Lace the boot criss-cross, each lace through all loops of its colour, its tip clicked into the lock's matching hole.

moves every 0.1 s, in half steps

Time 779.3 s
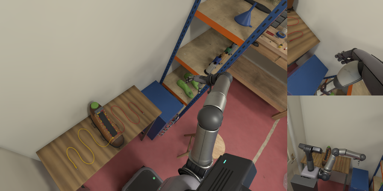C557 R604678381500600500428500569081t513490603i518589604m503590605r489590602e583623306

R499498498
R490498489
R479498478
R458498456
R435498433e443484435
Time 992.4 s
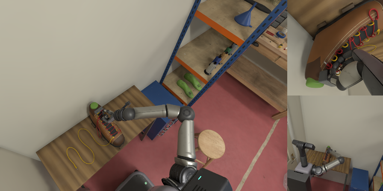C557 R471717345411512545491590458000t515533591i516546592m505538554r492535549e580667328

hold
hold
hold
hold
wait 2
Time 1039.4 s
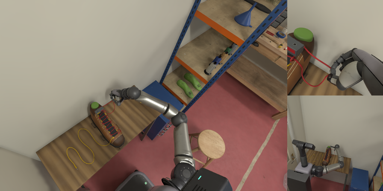C557 R485715366477595481436500577000t515533591i516543592m506537557r492534551e580688330

hold
R499484498501504498500
R499468498502510499500
R499452498503516497500
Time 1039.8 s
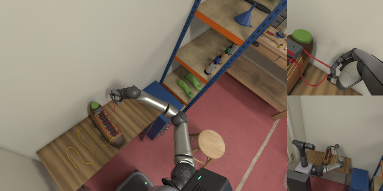C557 R485713366477596482438500578000t515533591i516543592m506537557r492534551e579688330

R501444496503520497500
R502440494503524497500
R503440495503526497500
R505442495502532499500
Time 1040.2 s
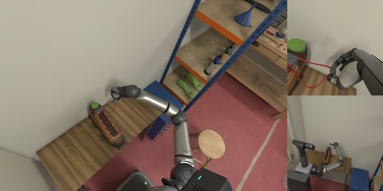C557 R486704366477596486448500585000t515533591i516543592m506537557r492534551e578684330

R507442496499536502500e487482501
R509446496499544504500
R514450495498552506500
R520460495498564506500
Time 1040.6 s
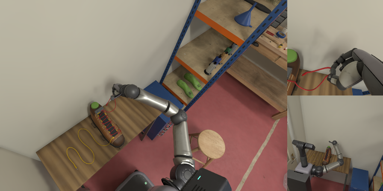C557 R487696366472596491469500595000t515533591i516543592m506537557r492534551e576681330

R528476495498576506500
R536496497500582506500
R540514498501586504500e487500501
R544526499503588505500e481508501
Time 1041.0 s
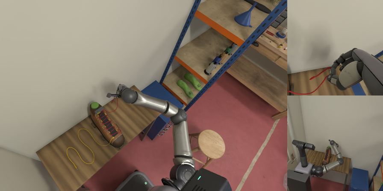C557 R492696366469595503511500599000t515533591i516543592m506537557r492534551e575679330

R544532497501588502500e479514501
R544536497501588502500e475506500
R544534497499588502500e476486498
R543536495498588499500e470468496
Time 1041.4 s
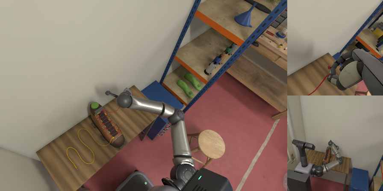C557 R499701367472594517554501584000t515533591i516543592m506537557r492534551e572680330

R543536493496588499500e471460494
R544536491495588497500e465458493
R544538491491588495500e461452490
R544538489489588495500e462444486
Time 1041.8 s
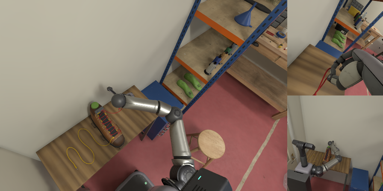C557 R506708366483596524586502552000t515533591i516543592m506537557r492534551e567674329

R544538489489588495500e461446483
R544536489487588494500e461458483
R544538489486588496500e460470485
R542540489484586498500e464484488
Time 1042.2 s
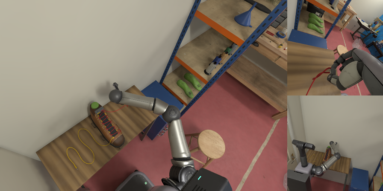C557 R513714365497598522600502508000t515533591i516543592m506537557r492534551e561667327

R540542488484586500500e469494492
R538546489483584502500e476508496
R538548489481580503500e485518500
R536552489480576507500e493522504
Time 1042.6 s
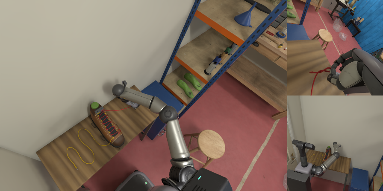C557 R519721363503599512594501465000t515533591i516543592m506537557r492534551e557667326

R534550490479572509500e499520504
R529548491481564509500e501518504
R525540492485556508500e503514505
R516526494490538506500e503510503
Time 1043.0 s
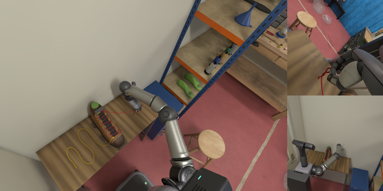C557 R524729362501600502576500435000t515533591i516543592m506537557r492534551e557669327

R509514496e504506501
Re502504501
R501500496
hold
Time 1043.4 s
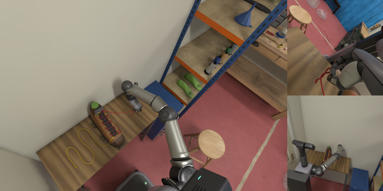C557 R524730362500600500572500431000t515533591i516543592m506537557r492534551e557670327

hold
hold
hold
hold
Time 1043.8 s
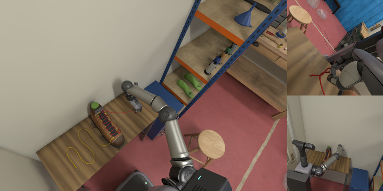C557 R524730362500600500572500431000t515533591i516543592m506537557r492534551e557670327

hold
hold
hold
hold
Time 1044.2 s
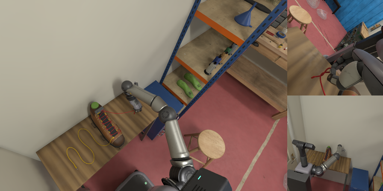C557 R524730362500600500572500431000t515533591i516543592m506537557r492534551e557670327

hold
hold
hold
hold
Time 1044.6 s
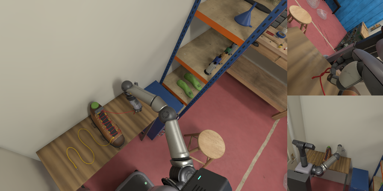C557 R524730362500600500572500431000t515533591i516543592m506537557r492534551e557670327

hold
hold
hold
hold
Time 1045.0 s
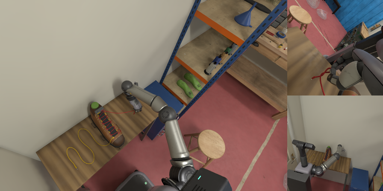C557 R524730362500600500572500431000t515533591i516543592m506537557r492534551e557670327

hold
hold
hold
hold
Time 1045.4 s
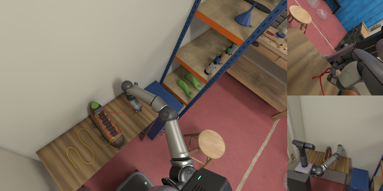C557 R524730362500600500572500431000t515533591i516543592m506537557r492534551e557670327

hold
hold
hold
hold
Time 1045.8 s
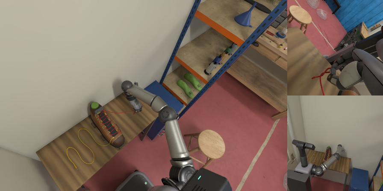C557 R524730362500600500572500431000t515533591i516543592m506537557r492534551e557670327

hold
hold
hold
hold
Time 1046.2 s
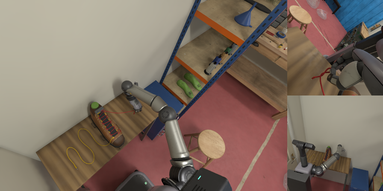C557 R524730362500600500572500431000t515533591i516543592m506537557r492534551e557670327

hold
hold
hold
hold
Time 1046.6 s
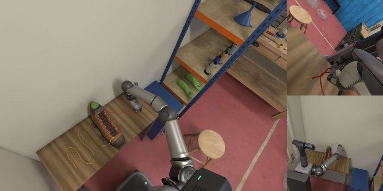C557 R524730362500600500572500431000t515533591i516543592m506537557r492534551e557670327

hold
R501512498
R501524496499502502500
R499538496
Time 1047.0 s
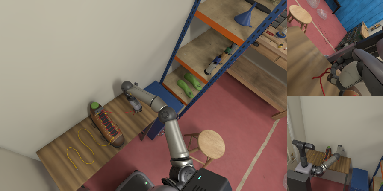C557 R525732361500600500572500431000t515533591i516543592m506537557r492534551e557671327

R496542493
R489542487
R485540479
R480538474
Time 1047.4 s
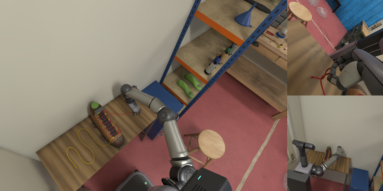C557 R523739360500600500572500430000t515533591i516543592m506537557r492534551e556674327

R479536471
R477534471
R477534469
R475534469
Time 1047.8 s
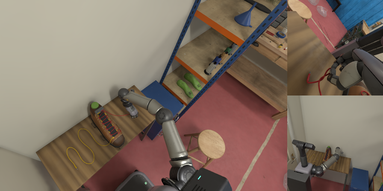C557 R520745356500600500572500430000t515533591i516543592m506537557r492534551e555676327

R477534469
R477534471
R477534471
R479536471
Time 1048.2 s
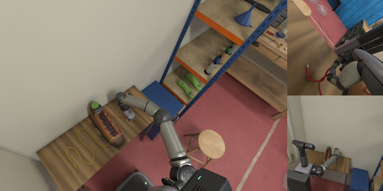C557 R516750352500600500572500430000t515533591i516543592m506537557r492534551e552678326

R479536470
R479536471
R479536470
R479534471
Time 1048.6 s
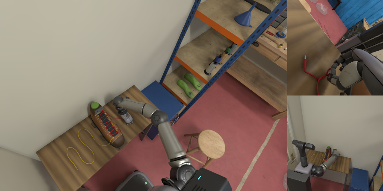C557 R513756348500600500572500430000t515533591i516543592m506537557r492534551e550681326

R479530471
R481524472
R480518474
R482514474
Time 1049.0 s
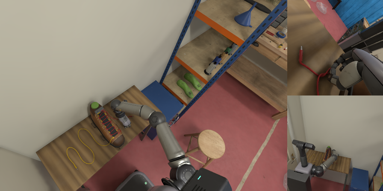C557 R510760344500600500572500430000t515533591i516543592m506537557r492534551e547683325

R483510479
R488506484
hold
hold
